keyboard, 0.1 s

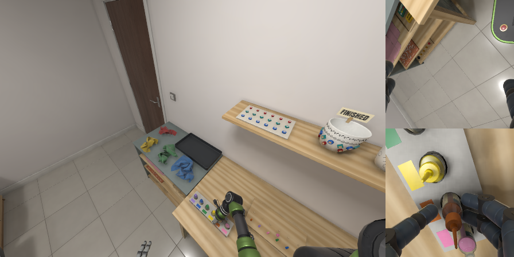R 180 1006 262, 3 100 2, 85 -4 52, 27, tips 0 -23 145, 12 22 146, -12 21 147. L -217 833 43, 3 88 48, -4 48 -88, 126, tips 0 75 145, 12 -74 147, -12 -74 147. Base. Camera 1845, 0 65 76, 100 0 0

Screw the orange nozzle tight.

R> d1 s1 q2 x5 thumb 0 1 0 index 0 -1 0 middle 0 2 0
